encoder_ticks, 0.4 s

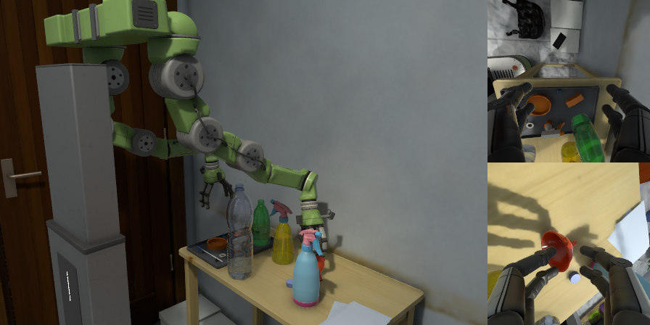R joints 9 22 28 22 9 -97 147, 525 -352 84, -19 -32 -93, -49 -79 37, 35, tips 18 -26 146, 18 25 147, -18 25 146, -18 -25 146. L joints -5 -19 73 34 29 -96 -151, 523 158 160, 14 -2 -99, 99 -8 14, 115, tips 19 66 147, 18 -65 147, -18 -65 147, -18 65 147. Torso joints 838. Base. Camera -505 -1035 681, 69 69 -22, 71 -71 -1
2146,2303,2365,2294,2154,945,3723,35,18,-26,146,18,25,147,-18,25,146,-18,-25,146,1993,1833,2877,2440,2383,953,335,115,19,66,147,18,-65,147,-18,-65,147,-18,65,147,838,0,0,2048

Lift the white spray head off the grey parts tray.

2162,2251,2474,2347,2158,875,3565,35,18,-26,146,18,25,147,-18,25,146,-18,-25,146,1992,1834,2876,2439,2382,953,336,115,19,66,147,18,-65,147,-18,-65,147,-18,65,147,838,0,0,2048
